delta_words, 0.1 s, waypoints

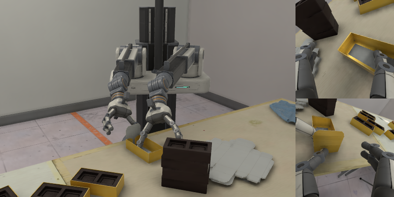R -89 444 943, 13 41 -90, -88 -37 -30, 75, tips 0 -47 146, 12 45 147, -12 45 147. L 38 449 875, -2 53 -85, -88 39 26, 126, tips 0 75 145, 12 -74 147, -12 -74 147. Camera 493, 0 32 95, 100 0 0

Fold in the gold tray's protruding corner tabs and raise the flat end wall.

R left 5 up 2 away 5 tipaway 0 open 12t500492500i500509500m500509500 L right 2 up 5 away 1 tipright 1t500498501
